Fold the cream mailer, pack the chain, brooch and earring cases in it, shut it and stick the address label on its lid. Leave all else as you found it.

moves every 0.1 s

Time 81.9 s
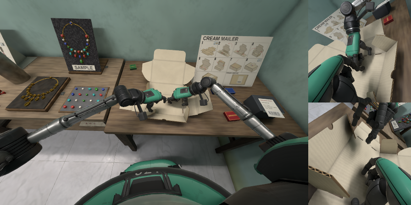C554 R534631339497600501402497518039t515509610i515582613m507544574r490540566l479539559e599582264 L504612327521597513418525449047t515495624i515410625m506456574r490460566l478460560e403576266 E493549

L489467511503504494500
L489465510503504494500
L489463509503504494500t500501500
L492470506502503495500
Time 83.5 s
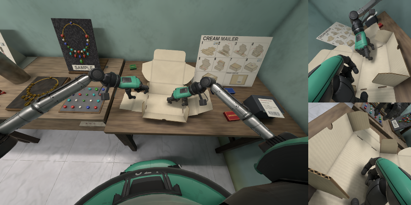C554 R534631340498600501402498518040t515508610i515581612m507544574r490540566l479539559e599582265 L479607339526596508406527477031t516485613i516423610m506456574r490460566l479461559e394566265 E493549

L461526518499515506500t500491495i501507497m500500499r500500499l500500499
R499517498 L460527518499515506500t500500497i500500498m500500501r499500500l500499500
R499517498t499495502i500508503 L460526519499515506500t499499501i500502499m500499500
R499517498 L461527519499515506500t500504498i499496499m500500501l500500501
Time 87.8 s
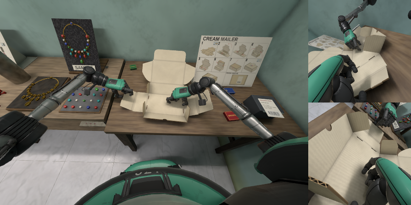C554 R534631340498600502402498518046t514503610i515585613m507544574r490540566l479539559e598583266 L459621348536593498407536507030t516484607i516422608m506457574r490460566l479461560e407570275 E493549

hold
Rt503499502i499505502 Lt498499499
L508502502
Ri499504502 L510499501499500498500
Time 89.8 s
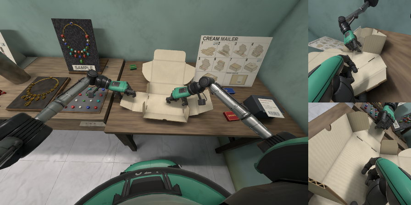C554 R533631340499600502402499518046t515502611i515584613m507544574r490540566l479539559e598583266 L464622346540591497409540507030t516484607i516422608m506457574r490460566l479461560e409572275 E493549

L518480500499500496500e496497499
Ri500496501 L512488501499500497500e497497501
Ri500495501 L505496502
Lt501499499
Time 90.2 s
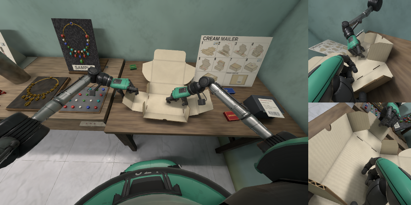C554 R533631340499600502402499518047t515502611i515584613m507544574r490540566l479539559e598583266 L468617346543590497410543507030t516484607i516422608m506457574r490460566l479461560e407571274 E493549

Ri500495501
Ri500494501
hold
L501502503
Ri501494501
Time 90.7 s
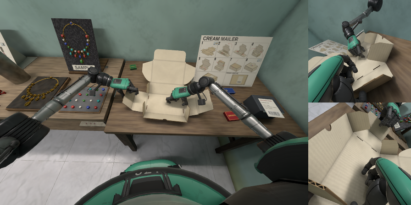C554 R533631340499600502402499518046t515502611i515583613m507544574r490540566l479539559e598583266 L468618346544590497410544507029t516483607i516422608m506457574r490460566l479461560e407571275 E493549

Ri501494501
Lt499501500
Ri501493501
hold
L502500502i500505500
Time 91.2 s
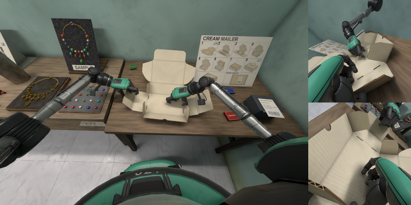C554 R533631340499600502402499518046t515502611i515583613m507544574r490540566l479539559e598583266 L468618346543590497410544507030t516484607i516422608m506457574r490460566l479461560e408571275 E493549

Rt503501502 L502496502500500501500
L502494502500500502500i501505500
L501494502500500502500i501505500
L501495502500500502500i501505500
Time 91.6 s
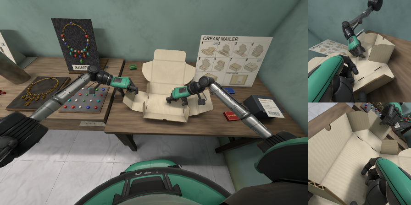C554 R533631340500600502402499518045t515502611i515581613m507544574r490540566l479539559e598583266 L468615346542591497409542507027t516484607i517428608m506457574r490460566l479461560e406570274 E493549

Rt502501501 L501495502500500502500i500505500
L502495502499500502500i500505500
L502496502499500502500i500505500
Rt502502502 L503497502500501502500i501505500
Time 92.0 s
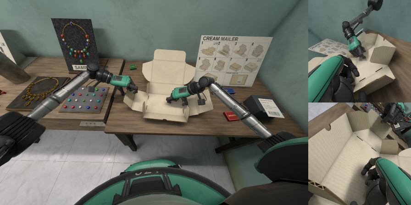C554 R533631340500600502402499518045t515502611i515581613m507544574r490540566l479539559e598583266 L469613346539592497408540506024t516484607i517434608m506457574r490460566l479461560e406569275 E493549

Ri500496501 L502497502500500502500i501505500
L502497502500500502500i501505500
Ri500497501 L501499502500500502500i500505500
Ri501497501 L499500502i500505500
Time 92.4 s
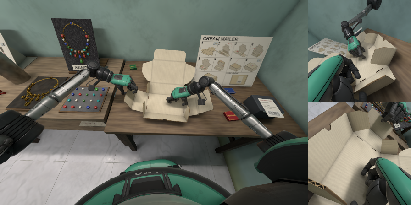C554 R533631340500600502402500518044t515503611i515580613m507544574r490540566l479539559e598583266 L469612346536593497407537507021t516484607i518441608m506457574r490460566l479461560e405568275 E493549

L497502503i500505500
Ri501498501 L497502503i501505500
L498502502
L499502502t500497500i500502498m500500499r500500499l500500499
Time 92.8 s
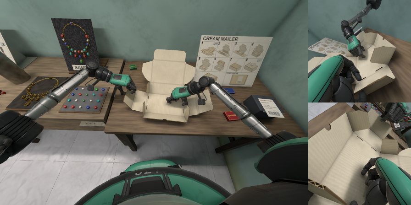C554 R533631340500600502402500518044t515503611i515581613m507544574r490540566l479539559e598583266 L468612346536593497407536507018t516484607i519446608m506457574r490460566l479461560e405568275 E493549

Ri500498501 Lt501493499i501504496m500500497r500500497l500500497
L505499502500500505500t501490498i501506495m500500497l501500497
Ri500499501 L512496501500500512500m500500497r500500497l501499497
L518493500501500517500t501492497i501507498m500500497r500500497l501499498
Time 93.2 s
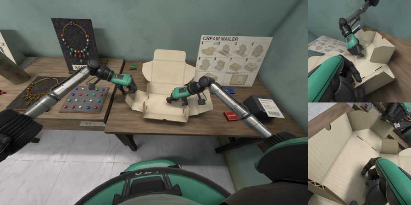C554 R533631340500600502402500518044t515503611i515581612m507544574r490540566l479539559e598583266 L469612346532595498405532507007t516476606i520451604m506457571r490460563l479461557e405567276 E493549

L522490499501500519500t501493498i501506499m500500497r500500497l500500498
L525488499501500519500t501493498i501507498m500500497r500500497l500500498
Ri500499501 L529487499501500518500t501493498m500500497r500499497l500500498
L533488499501501516500t501493497m500500497r500499497l500499498e518481520
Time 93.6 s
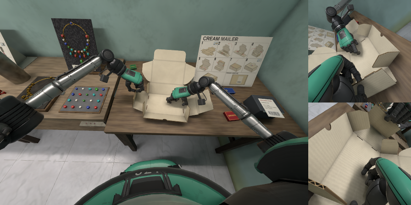C554 R533631340500600502402500518044t515503611i515581612m507544574r490540566l479539559e598583266 L478606345501600500400501507000t517470606i520454606m506457567r490460559l478460554e408560282 E493549

Ri500500502 L534491498501501515500i502508494m500500497l500499498
L535494498501500515500m500499498r500499498l500499498
L535498498501500514500t501496496m500499498
L528500499500500510500
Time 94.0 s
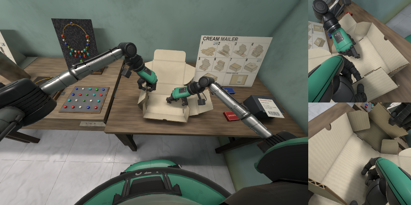C554 R533631340500600502402500518044t515503611i515581612m507544574r490540566l479539559e598583266 L491603344479598502403479507000t517468606i520452607m507456564r490459556l478459551e419553291 E493549

L514502500m500499499r500498499
Rt502501502
L500503502
Rt503501502i500500502
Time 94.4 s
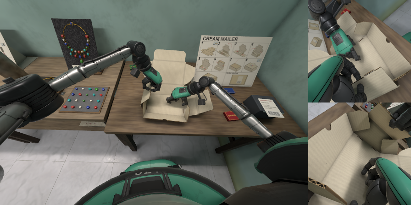C554 R533631340500600502402500518044t515504611i515581613m507544574r490540566l479539559e598583266 L495602343475597502403475506000t517468606i520452607m507455563r490457556l478458551e422552292 E493549

L497502502499501497500t500498499i501506496
Ri500501501 L491501503499501492500t499500500i500501500
L483500504498500486500t500501500i500499500
L476500505497500482500t500502500i499499500
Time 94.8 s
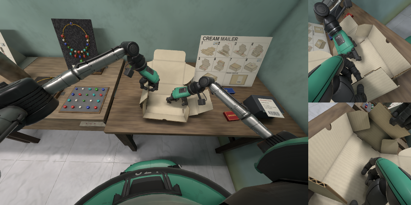C554 R533631340500600502402500518043t515504611i515582613m507544574r490540566l479539559e598583266 L491601344485599502401485507001t516469607i520451608m507455563r490457556l478458551e417555289 E493549

L473502506497500480500t500502499i499498500
L473504506498500479500t500503500i499497501
L474505506498500478500t500509501i499488500m500501504r500502504l500501503
Ri500500502 L475507506498500478500t500515500i498481499
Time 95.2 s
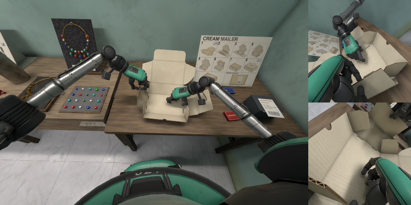C554 R533631340500600502402500518044t515504611i515582612m507544574r490540566l479539559e598582266 L482602345515599499401515507009t516474607i519445608m507455564r490458557l478459552e407562281 E493549

Rt503501502 L476510506498500479500t498518504i498479499m500501507r500502507l501503504
L477512505498500480500t498520512i497481504m500501507l501501504e495514487
L482512505498500483500t499515516i498483512m500500506r500500504
L486510505498499487500t502514511i499483516r500500502l500499503
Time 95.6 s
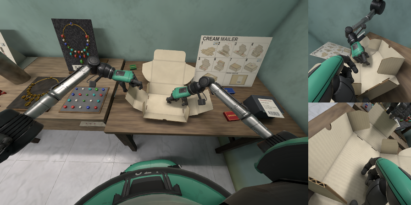C554 R534631340500600502402500518043t515504611i515582613m507544574r490540566l479539559e598583266 L474605346542591497410542507045t515498619i515419614m507457572r490460564l479461557e405568275 E493549

Rt502501501 L490498504499500491500t503511504i500487511m500500502r500500502l500500502
L490478503499500496500t501509501i500486504
L492465503499497500500i500488500l500500501
Ri499500502 L495464502499493502500t498503499i500492498
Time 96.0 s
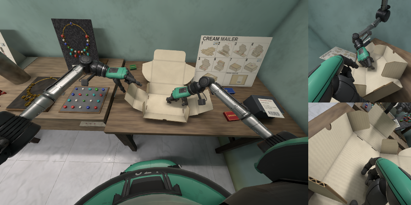C554 R533631340500600502402500518044t515504611i515582613m507544574r490540566l479539559e598583266 L470599346549587497413549506067t517510624i515399625m507457574r490460565l478461559e402568274 E493549

Rt502502502 L501473500499488504500
L508487498498483506500e477492484
L513496498498479506500t500501500e478492482
L515499498498478506500
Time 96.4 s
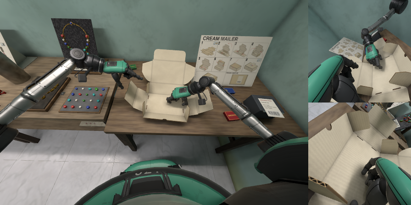C554 R534631340500600502402499518043t515505611i515582613m507544574r490540566l479539559e598582266 L472589345541591506411542483069t515512623i515399625m507457574r490460566l478460559e394564268 E493549

L515500497498478506500
L515501497499478506500
Ri500499501 L512500498499483504500
L507500500
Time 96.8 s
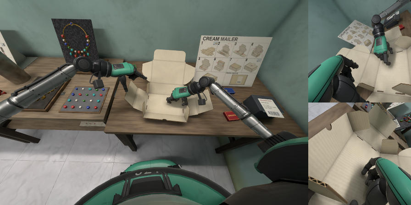C554 R533631340500600502402500518043t515505611i515582613m507544574r490540566l479539559e598583266 L477589343530594516417534456069t515512623i515399625m507457574r490460566l478460559e389560264 E493549

L502501502500498500500
hold
L500502503
Lt500501500i500494498m500500501
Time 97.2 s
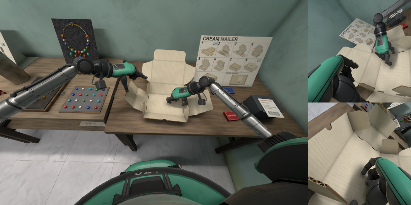C554 R534631340500600502402500518043t515505611i515582613m507544574r490540566l479539559e598583266 L478589343530594517418534455070t515512623i515399625m507457574r490460566l478460559e388560264 E493549

Lt500507497i502487495m499495511r499500506l501501501
Lt500515492i503482491m497473534r498493527l501501516
Lt501519488i505479486m497436537r497456547l497480541
Lt497516487i504482486m499424518r499422534l490440539
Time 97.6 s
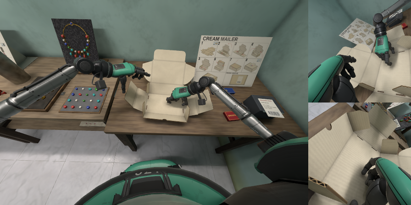C554 R534631340500600502402500518043t515505611i515582613m507544574r490540566l479539559e598583266 L478589343530594517417534455096t516527616i518380617m504428611r489449598l479460582e388560264 E493549

Lt499509491m501447500r498423508l490418505
Lt500504495m501477494r499460493l493442486
Ri500498501 Lm500490496r500484492l500476484
Rt503502502 Lr500492495l501492492
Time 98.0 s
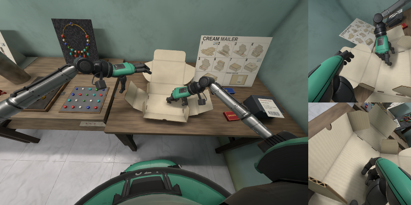C554 R534631340500600502402500518043t515505611i515582613m507544574r490540566l479539559e598583266 L478589343530594517417534455096t515536606i521370607m504371609r488373607l469380589e388560264 E493549

R498516498497500498500t501506500i501494495 L502504499500495500500t500495505i500507506m500505505r500503504l503505505
R498511499496501492500t500507500i502489495 L506508492500485500500t500489509i500513510m500512510r500510509l502505505
R498506500496501489500i502488497 L510511486501478499500t500488509i500514510m500513509r500511509
R497499501497501489500t500510499i500499500 L512510483502477499500t500490507i500506505m500506504r500505504l501505504
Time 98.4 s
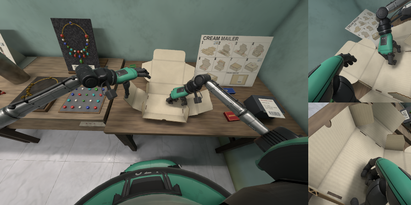C554 R534631339514599498403514519032t515510611i517571607m507544574r490540566l479539559e596582268 L480592338525594524430535437096t515525615i521383618m504383619r488382615l472384594e386560259 E493549

R498487501498501491500t500510497i500500499m500500499r500500499l500501499 L512510481502477499500i500505503m500505503r500505503l500504504
R499471500t501510495i500500499m500500498r500500498l500501498 L512509482502476499500t500496502
R503462503500499499500i500497499m500500497r500500497 L512509483502475499500t500501500i500505502m500501501l500501501
R508461508502498500500t501505497i500497499m500500497l500500498 L512510484502475499500t500492503i500510504m500506502r500501501
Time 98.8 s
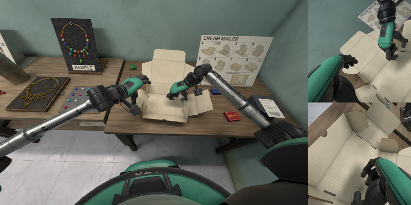C554 R535619341520598498404520519020t516522607i517571606m507544572r490540563l479540557e596579273 L485596331517592534457538418096t515520619i521388620m504386621r488385617l472388597e391572254 E493549

R514465518506497501500t500498499i500497501m500500502r500500502l500500502 L512510484502475500500t500503498i500499500m500500501e530535496
R521473527509495502500t501501500 L512511484502475500500t500497501i500499500m500501501e535533498
R526478533511494502500 L512511484502475500500t500502499i500495498m500498499e539532498
R528479534512493502500 L512511484501475500500e542530498
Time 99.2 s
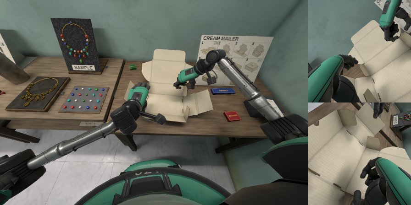C554 R544607353517598512402515514018t517523606i517568607m507544574r490540566l478539559e599574275 L489600325505591541490542410096t515518619i521388620m504387621r488386617l472388597e405586252 E493549

R522484526509494501500t500503499i501496499 L512511484501475501500t500502499e545526499
R511492513t501511497i502488496m500500497r500500497l501500498 L512511484501475501500e546522499
R502498503502500500500t500501500i500499500m499500500r500499500l501500500 L509509487501481501500
Rt500499502i499505502m500500501r500500501 L504505493500490501500
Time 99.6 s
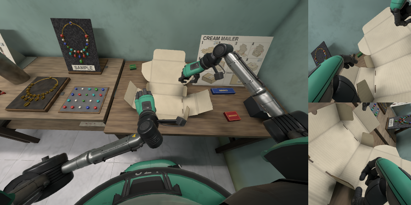C554 R548604358516597519402514511007t517530605i518561605m506544572r490540564l479539558e599572277 L493603319493590543516544412096t515520619i521387620m504386621r488386617l472388597e422596251 E493549

R499500499500500500500t500496502m500500502 L501503498
R499500500
hold
hold
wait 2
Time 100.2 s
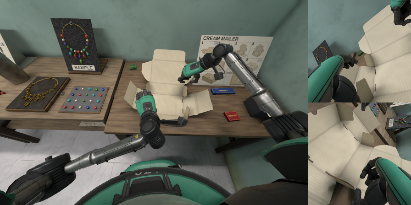C554 R548604358516597519402514511015t517526607i517568608m506544574r490540566l479539559e600572277 L493604319491590542518543412096t515520619i521387620m504386621r488386617l472388597e424596251 E493549

R499499498 L499499498
hold
hold
hold
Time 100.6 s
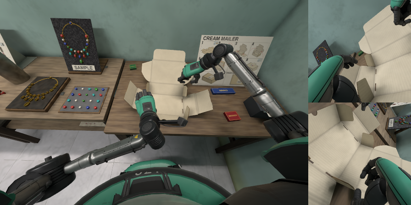C554 R548604358516597519402514511015t517526607i517568608m506544574r490540566l479539559e600572277 L493604318491590542518543412096t515520619i521387620m504386621r488386617l472388597e424596251 E493549

R498516500t500504500i500496500
R496530501500499500500t500505500i501495500
R497531501i501495500
R499522501i501495500
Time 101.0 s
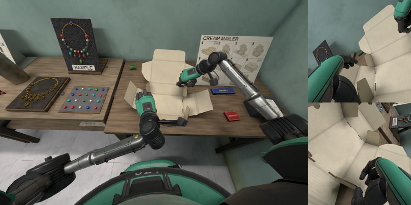C554 R547612358515597519401514510009t517530607i518564608m506544574r490540566l479539559e598574276 L493604318491590542518543412096t515520619i521387620m504386621r488386617l472388597e424596251 E493549

R500512500t500497500i500495500
Ri500495500
Ri501495500
Ri501495500
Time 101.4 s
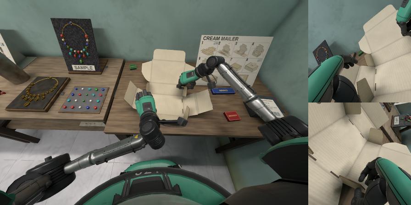C554 R546616358515597519401514510008t517528607i519557608m506544574r490540566l479539559e598575275 L493604318491590542518543412096t515520619i521387620m504386621r488386617l472388597e424596251 E493549

Ri501495500
Rt500502499i500499499
Rt501508497i501495496m500500498r500500498l500500499
R500500499t500505500i500497500m499500500r500499500l500499500
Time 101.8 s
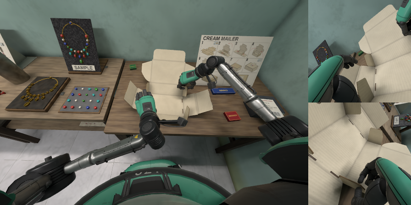C554 R546616358515597519401514510003t518531606i520553607m506544574r490540566l479540559e598575275 L493604318491590542518543412096t515520619i521387620m504386621r488386617l472388597e424596251 E493549

R499501494501500499500t500504501i500498501m500500501r500500501
R498502488502500499500t500502501i499502501m500500501r500500501l500500501
R497504485504499500500t501505498i501496497m500500499r500501499l500501499
R497505484507499500500t501510494i502490493m500500497r500500497l501500497
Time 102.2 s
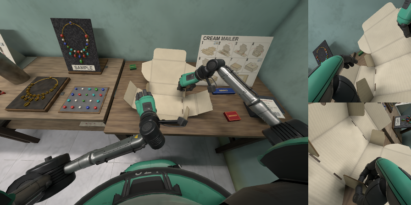C554 R546617355516596521402514510000t518534606i519552607m506543574r490540566l479539560e601576271 L493604318491590542518543412096t515520619i521387620m504386621r488386617l472388597e424596251 E493549

R498506485509499499500t502513492i503487491m500500497l501500497
R498508485510498498500i502488492m500500497r500500497
R499510488510498498500t501514493i503487492m500500497r500500497l500500497
R500512491508499499500m500500497r500500497 L500500500
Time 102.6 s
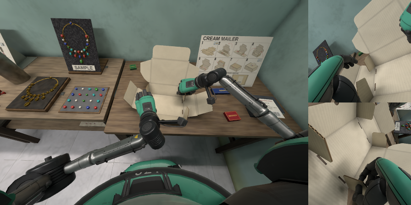C554 R545619349517592535401514510000t519536605i520550606m506544570r490540562l479539556e606576263 L493604318491590542518543412096t515520619i521387620m504386621r488386617l472388597e424596251 E493549

R500513492507499499500m500500497r500500497l500501498
R500514493506499499500m500500497r500501497l501501498
R501512497504500499500
Rm500500497r500501498l500501498
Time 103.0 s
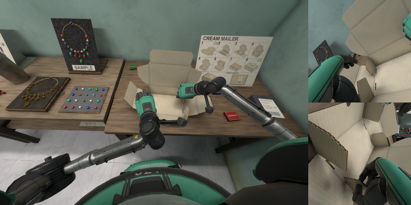C554 R544622346517587546401514510000t519536606i519550607m506544566r490540558l479540553e608575257 L493604318491590542518543412096t515520619i521387620m504386621r488386617l472388597e423596251 E493549

R501503501500500500500
hold
Ri503487491m500501498r499501499l500501499
hold
R502503501 L500502500
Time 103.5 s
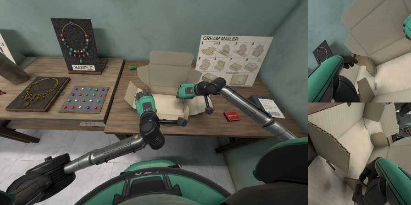C554 R544622346517587546401513510000t519536606i519550607m506545563r490542557l478542551e609575257 L493604318491590542518543412096t515520619i521387620m504386621r488386617l472388597e423596251 E493549

R502507501r500501499 L499514501
R502510501 L498527502
R501509500 L498528505501500500500
L499521510
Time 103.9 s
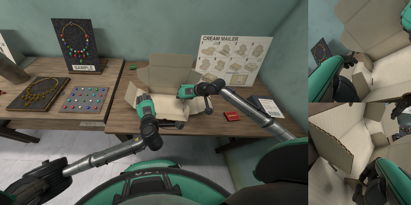C554 R544623347517587546401513510000t519536605i519550607m506545562r490542556l478542551e609576257 L492612319491590543518544412096t515520619i521387620m504386621r488386617l472388597e422597249 E493549

L500508515499500499500
L501497517497500499500e503497511
L502490518497500499500e505496514
L501489518496500499500e506497514
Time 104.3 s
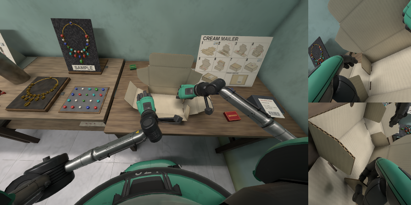C554 R544623346517587546401513510000t519536605i519550607m506545562r490542556l478542551e608576257 L492613325492591541519542411096t515520618i521387620m504386621r488386617l472388597e423596252 E493549

L501492519495500499500e508497513
L501495520494500499500
L502497521493500499500
L502500520493500498500t501499501
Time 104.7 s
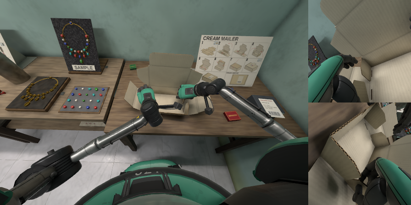C554 R544623346517587546401513510000t519536605i519550607m506545562r490542556l478542551e609576257 L493610332493594533519534408096t514521618i521387620m504386621r488386617l472388597e427594258 E493549

L501502515492500498500t501498501
L500504510491500498500t502498501
L500505507491500498500t502497501
L500506506491499498500
